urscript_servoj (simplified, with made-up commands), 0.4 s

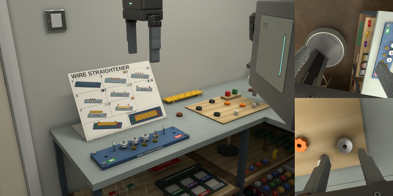R joints 84 138 -116 95 -60 2 -82, -73 -698 75, 0 0 -100, -78 -62 -1, 46. L joints 149 10 -127 106 -49 49 -145, 456 106 443, 0 0 -100, 50 -87 0, 110. Torso joints 736. Base. Camera 396 734 554, 8 -94 -33, -100 -7 -3
right: servoj([1.4678, 2.4149, -2.0160, 1.6619, -1.0531, 0.0370, -1.4304])
right: rq_move(148)
left: servoj([2.6063, 0.1724, -2.2247, 1.8548, -0.8550, 0.8616, -2.5317])
left: rq_move(0)
set_torso([0.736])
set_base([0.000, 0.000, 0.0000])

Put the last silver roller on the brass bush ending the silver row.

right: servoj([1.4728, 2.4123, -2.0276, 1.6483, -1.0454, 0.0353, -1.4402])
left: servoj([2.6069, 0.1714, -2.2245, 1.8542, -0.8553, 0.8622, -2.5315])
set_base([0.000, 0.000, 0.0002])
